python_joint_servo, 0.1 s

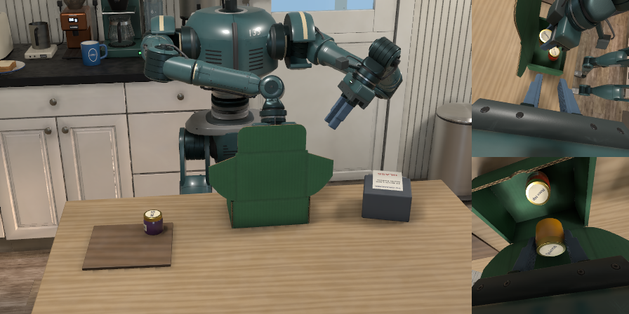R joints 95 1 -101 75 -107 75 -101, 557 56 993, 42 -2 -91, 4 100 0, 47. L joints 70 39 -39 79 96 -103 -52, 532 204 1110, 0 -58 -82, -100 -1 0, 28. Torso joints 426. Base. Camera 1940 -184 1655, -91 9 -41, 11 99 -1
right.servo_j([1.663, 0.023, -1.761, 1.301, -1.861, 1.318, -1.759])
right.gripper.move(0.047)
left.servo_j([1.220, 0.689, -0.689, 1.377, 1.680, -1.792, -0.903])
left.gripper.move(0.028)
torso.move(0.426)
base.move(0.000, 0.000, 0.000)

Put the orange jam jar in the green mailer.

right.servo_j([1.635, -0.040, -1.768, 1.200, -1.869, 1.281, -1.818])
right.gripper.move(0.036)
left.servo_j([1.220, 0.690, -0.688, 1.378, 1.680, -1.791, -0.902])
